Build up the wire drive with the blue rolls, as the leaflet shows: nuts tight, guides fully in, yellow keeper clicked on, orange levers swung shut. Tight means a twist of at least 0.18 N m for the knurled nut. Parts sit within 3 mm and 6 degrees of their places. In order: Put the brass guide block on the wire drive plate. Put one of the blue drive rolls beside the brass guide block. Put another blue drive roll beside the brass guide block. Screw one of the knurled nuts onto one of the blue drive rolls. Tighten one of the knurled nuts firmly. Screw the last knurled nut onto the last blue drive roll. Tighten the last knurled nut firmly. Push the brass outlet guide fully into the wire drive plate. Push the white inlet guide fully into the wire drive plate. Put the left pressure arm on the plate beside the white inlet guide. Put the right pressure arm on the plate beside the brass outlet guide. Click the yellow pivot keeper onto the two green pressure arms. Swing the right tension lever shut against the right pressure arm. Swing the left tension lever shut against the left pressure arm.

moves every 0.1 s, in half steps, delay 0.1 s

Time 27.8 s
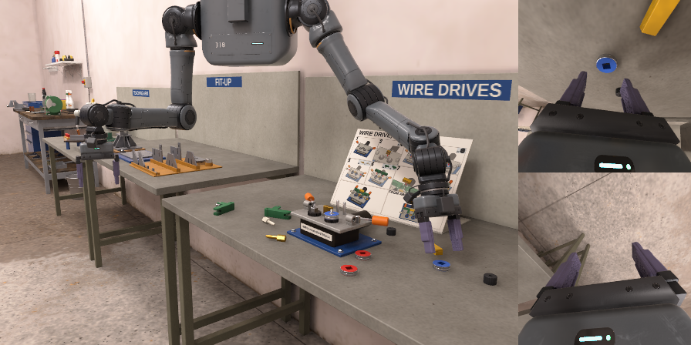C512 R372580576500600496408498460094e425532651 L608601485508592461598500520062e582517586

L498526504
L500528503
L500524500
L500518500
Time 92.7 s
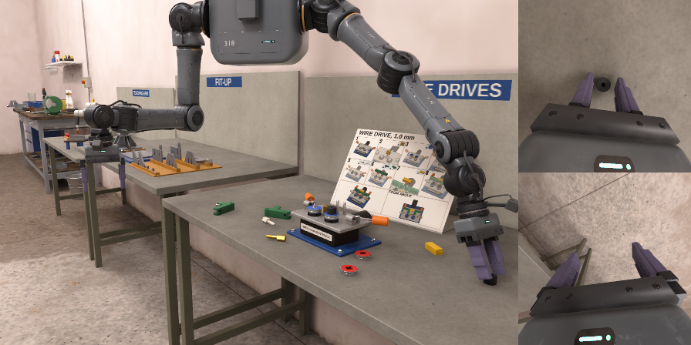C512 R381580562500600496409498460094e434532637 L627607466520591463412500453040e591496546

hold
hold
L500500500499500498460
hold
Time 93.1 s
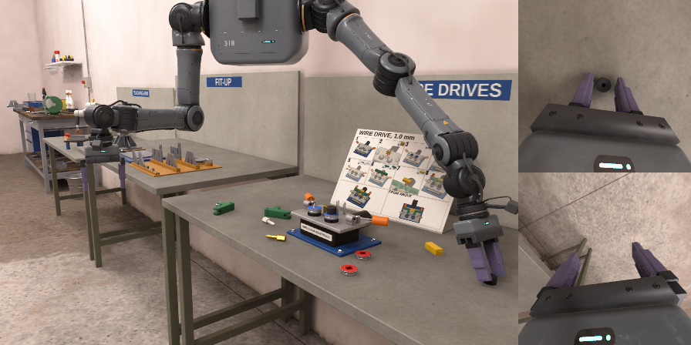C512 R381580562500600496409498460094e434532637 L627608466520591463412500453040e592497546

L501500502500500500500
L500500500
hold
hold
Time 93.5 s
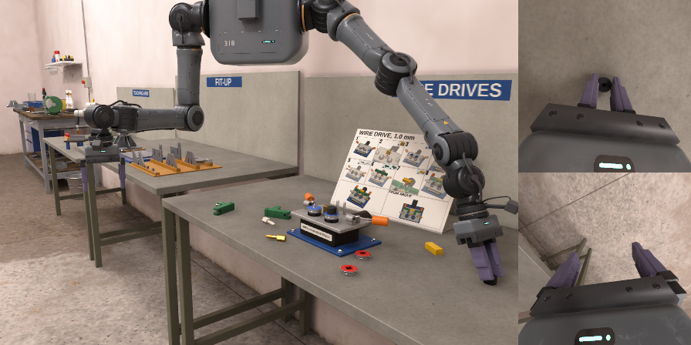C512 R381580562500600496409498460094e434532637 L627608466520590462412500453024e592496547

hold
hold
L497488502
L492476506
L485464517
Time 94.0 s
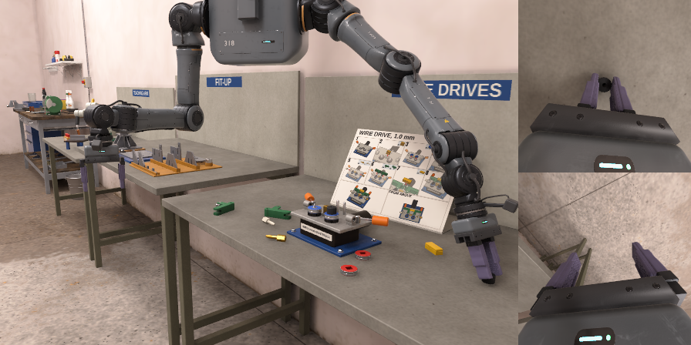C512 R381580562500600496409498460094e434532637 L626605467521590462412500453024e599493549

L468456525500502503500
L454452536
L437450546500502503500
L426450555498502504500
